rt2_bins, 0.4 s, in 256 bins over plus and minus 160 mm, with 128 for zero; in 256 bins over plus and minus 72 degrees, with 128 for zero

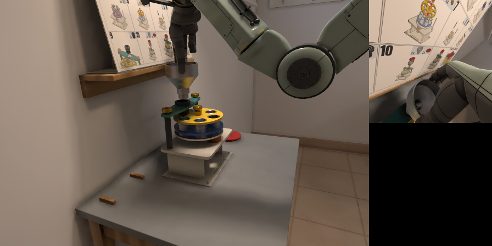R 628 -295 329, 1 -5 -100, 18 -98 5, 93, tips 20 1 150, 30 113 151, 8 114 150, -14 51 67. Camera 500 439 397, 17 -93 -32, -99 -15 -6

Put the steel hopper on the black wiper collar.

0 130 129 126 128 128 128 82 128 128 128 128 128 128 128 128 128 128 128 128
